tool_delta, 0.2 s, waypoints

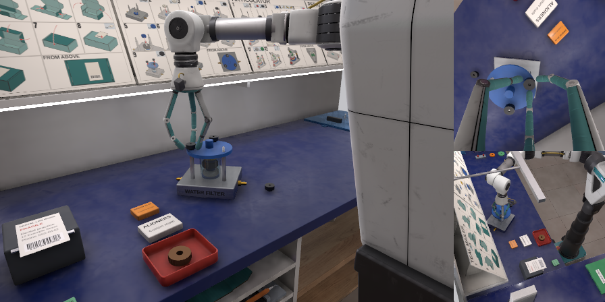R -102 268 785, 0 100 0, -82 0 58, 35, tips 0 -24 200, 21 12 200, -20 12 200. Base. Camera 408, -1 35 94, 100 2 0

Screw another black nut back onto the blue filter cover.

R500500500500500506487t500506500i495497500m506496500 B501500500
